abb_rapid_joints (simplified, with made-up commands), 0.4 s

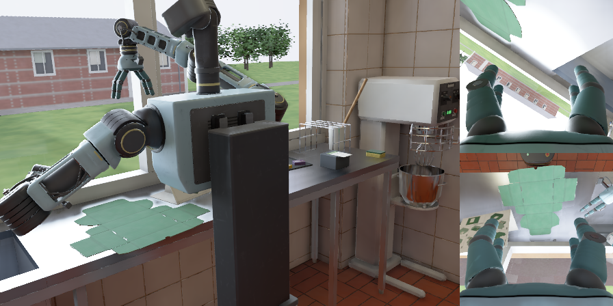R joints 123 -12 -103 21 -60 113 125, 535 -14 1433, 0 0 -100, 0 100 0, 112, tips 19 -66 131, 19 66 131, -19 66 131, -19 -66 131. L joints 15 58 -27 106 42 -41 -28, 585 304 1088, 76 -19 -63, -22 83 -51, 112, tips 19 66 131, 19 -66 131, -19 -66 131, -19 66 131. Torso joints 896. Base. Camera -813 630 1553, 76 -61 -24, -63 -78 -4
T_ROB_R: MoveAbsJ [122.9,-11.6,-102.5,20.8,-60.1,113.2,125.0], v10, fine, tool0;
T_ROB_R: g_MoveTo 111.7;
T_ROB_R: Set_thumb [18.6,-65.9,131.2];
T_ROB_R: Set_index [18.6,65.7,131.2];
T_ROB_R: Set_middle [-18.6,65.7,131.2];
T_ROB_R: Set_ring [-18.6,-65.7,131.2];
T_ROB_L: MoveAbsJ [15.0,57.7,-26.7,105.8,41.6,-41.4,-28.4], v10, fine, tool0;
T_ROB_L: g_MoveTo 111.7;
T_ROB_L: Set_thumb [18.6,66.0,131.1];
T_ROB_L: Set_index [18.6,-66.1,131.1];
T_ROB_L: Set_middle [-18.6,-66.1,131.1];
T_ROB_L: Set_ring [-18.6,66.0,131.1];
Set_torso [896.5];
Set_base [0.0,0.0,0.0];

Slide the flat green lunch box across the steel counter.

T_ROB_R: MoveAbsJ [123.0,-12.3,-102.5,19.7,-60.2,113.7,124.7], v20, fine, tool0;
T_ROB_L: MoveAbsJ [38.5,38.9,-46.0,94.0,43.7,-65.1,-40.8], v300, fine, tool0;
T_ROB_L: Set_thumb [18.6,66.1,131.0];
T_ROB_L: Set_ring [-18.6,66.1,131.0];
Set_torso [895.4];
Set_base [0.1,-0.1,0.0];
